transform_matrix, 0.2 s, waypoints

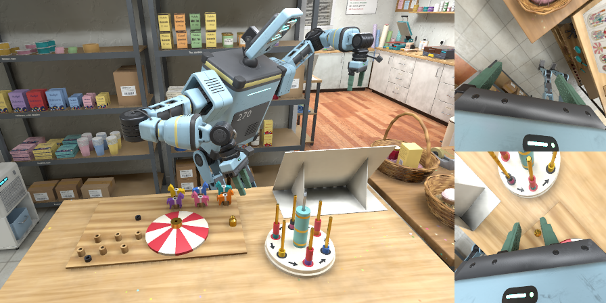R 417 -404 179, 39 12 -91, 30 -95 0, 39. L 422 418 380, 0 0 -100, 0 -100 0, 110. Base. Camera 966 -1044 727, -63 64 -44, 72 69 -2
right matrix: 0.871 0.302 0.387 0.417 0.276 -0.953 0.123 -0.404 0.406 0.000 -0.914 0.179; gripper: 0.039
left matrix: 1.000 0.000 0.000 0.422 0.000 -1.000 -0.003 0.418 0.000 0.003 -1.000 0.380; gripper: 0.110
base: 0.000 0.000 0.000

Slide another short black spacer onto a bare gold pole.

right matrix: 0.874 0.300 0.382 0.376 0.277 -0.954 0.117 -0.435 0.400 0.003 -0.917 0.166
left matrix: 1.000 0.000 -0.001 0.422 0.000 -1.000 -0.001 0.418 -0.001 0.001 -1.000 0.380
